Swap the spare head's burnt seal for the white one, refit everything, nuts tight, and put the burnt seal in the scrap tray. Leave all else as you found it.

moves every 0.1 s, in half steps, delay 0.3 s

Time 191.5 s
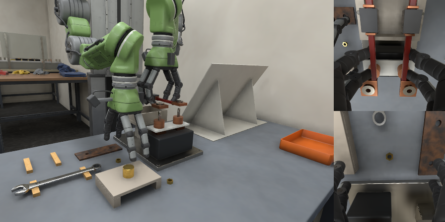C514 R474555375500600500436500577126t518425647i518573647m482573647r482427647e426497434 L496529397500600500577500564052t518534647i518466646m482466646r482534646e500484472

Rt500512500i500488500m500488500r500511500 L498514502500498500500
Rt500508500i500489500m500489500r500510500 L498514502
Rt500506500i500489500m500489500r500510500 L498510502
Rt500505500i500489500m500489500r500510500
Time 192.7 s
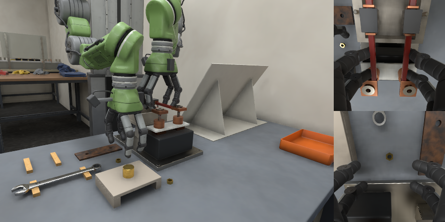C514 R474555375500600500436500577072t518451646i518539641m482538641r482458644e426497434 L496533397500600500576500565052t518534647i518466646m482466646r482534646e500486473

Rt500511489i500494500m500494500r500509499 L500496502
Rt500510493i500495500m500495500r500505500
Rt500508497i500495500m500496500r500505500
Rt500507499r500504500
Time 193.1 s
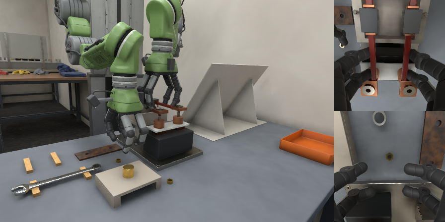C514 R474555375500600500436500577046t518463638i518526631m482525631r482472631e426497434 L496533397500600500576500565052t518534647i518466646m482466646r482534646e500486473

Rt500506500r500504500
Rt500505500m500499500
Rt500504500
Rt500500499i500498499m500498499r500502499
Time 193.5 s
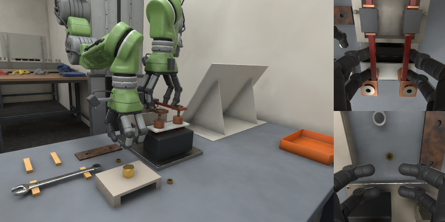C514 R474555375500600500436500577029t518475631i518519631m482520631r482479631e426497434 L496533397500600500576500565052t518534647i518466646m482466646r482534646e500485473

Rt500501500i500501500m500499500r500500499 L498502502
Rt500502500i500501500r500499500 L498514502
Rt500502500i500501500r500499500 L498522502
L500524502
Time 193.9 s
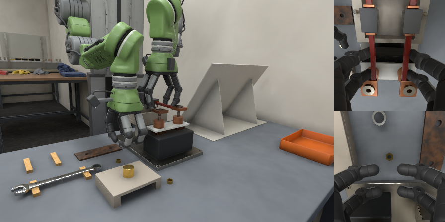C514 R474555375500600500436500577022t518480631i518518631m482519630r482482631e426497434 L496533397500600500576500565052t518534647i518466646m482466646r482534646e500485473

L500516502
hold
hold
L499500504t500486497i500523494m500522494r500477493
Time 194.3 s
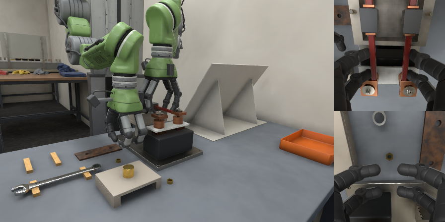C514 R474555375500600500436500577021t518481631i518519630m482518630r482481630e426497434 L496537397500600500576500565052t518534647i518466646m482466646r482534646e500487473

Lt500495499i500508499m500508499r500492499
Lt500501500i500499500m500499500r500501500
Lt500501500i500499500m500499500r500501500
L500500502t500502500i500498500m500498500r500501500
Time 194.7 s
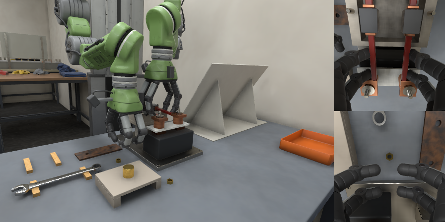C514 R474555375500600500436500577021t518481630i518519630m482518630r482481630e426497434 L496538397500600500576500565052t518534647i518466646m482466646r482534646e500488473

Lt500502500i500498500m500498500r500502500
Lt500505500i500495500m500495500r500505500
Lt500507500i500492500m500492500r500508500
Li500494500m500494500r500506500
Lm500496500
R500502502 L498494502
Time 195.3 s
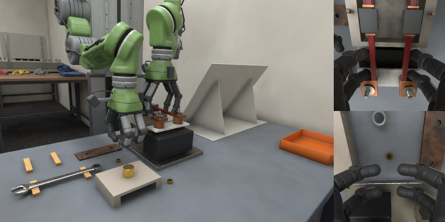C514 R474555375500600500436500577021t518481630i518519630m482518630r482481630e426497434 L496538397500600500576500565062t518539647i518461647m482461646r482539647e500488473

R500518502 L498474502
R500532502 L501452504
R500526502 L506440513
L512442531
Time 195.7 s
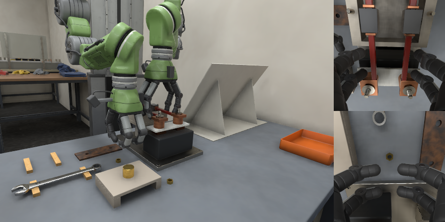C514 R475556375500600500436500577021t518481630i518519630m482518630r482481630e426497434 L496537397500600500576500565071t518544647i518457646m482456647r482543646e500488473

L525450565
L538456598
L544460617
L547464621
